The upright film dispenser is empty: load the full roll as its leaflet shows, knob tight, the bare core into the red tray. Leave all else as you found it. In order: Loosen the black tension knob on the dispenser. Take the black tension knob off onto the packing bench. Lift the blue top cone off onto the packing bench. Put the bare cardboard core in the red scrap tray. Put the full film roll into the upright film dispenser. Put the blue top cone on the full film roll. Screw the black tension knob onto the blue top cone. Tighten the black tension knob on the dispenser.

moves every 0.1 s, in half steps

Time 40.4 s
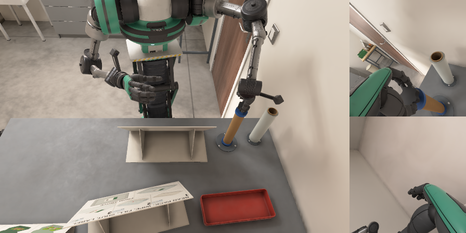C553 R491625379599488489485460409096t515488623i521606624m504606625r487607622l472604602e399679464 L583668392500600499454499411037t515479624i525428625m505426625r490458556l478458551e583599450

hold
L497500502503504500500t502462486i496520494m500519493r500499500
Lt500482496i498509498m501509498
Lt500501500i501500500m500500501r500501500
L495500503500504500500i501499500m500499500r500501500
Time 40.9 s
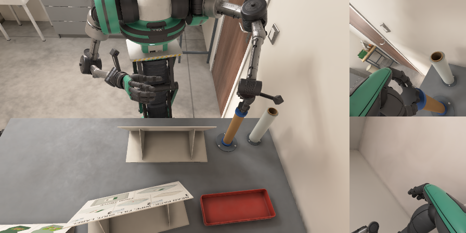C553 R491625379599488489485460409096t515488623i521606624m504606625r487607622l472604602e399679464 L583668392500600500453500412040t516481624i525427625m505425625r490458556l478458551e583599450

L497500502500508500500t500501500i500499500m499499500
L497500500500518500500t499501500i500498500m500498500
L498500501500554500500t499503500i500497500m500496500
L500502500500592500500t499510500i499490500m501491500r500501502l501502502
L501500502502612499500t499508500r500501506l500501503e534468547
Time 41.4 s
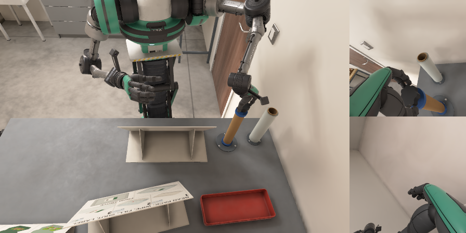C553 R491625379599488489485460409096t515488623i521606624m504606625r487607622l472604602e399679464 L583669392500600499417499444055t515488624i525419625m506418625r490459558l479459552e587596454

L501500502502618499500t500504500i499496500m501496500r500501506l500501504
L498500501500618500500m500501500r500501503l500501503
L498502501500616500500m500502500r500500502l501502504e560516585
L501502502500616500500r500500502e564538597
L503502500500616500500r500500502l501501503
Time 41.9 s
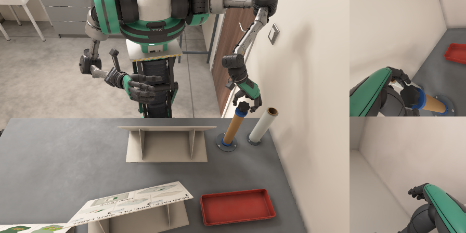C553 R491625379599488489485460409096t515488623i521606624m504606625r487607622l472604602e399679464 L583669393500600501411500546058t515490624i524417625m506417625r490460564l479461558e600597474

L503500500500616500500r500500502l500500502
L501500502498614501500r500500502
L501500502498606501500
L503500500498598501500
L503500498500592503500
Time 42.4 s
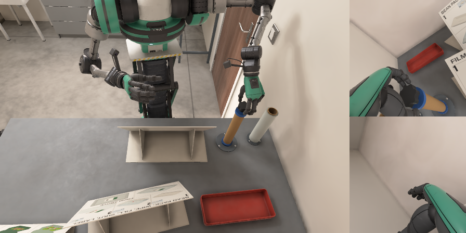C553 R491625379599488489485460409096t515488623i521606624m504606625r487607622l472604602e399679464 L583669393501600501488500599058t515490624i524417625m506417625r490460566l479461560e608605495

L503500498500586503500
L503500498500582503500
L504500499500582503500
L504498499501584502500e498518470
L502498499501586502500e496530456
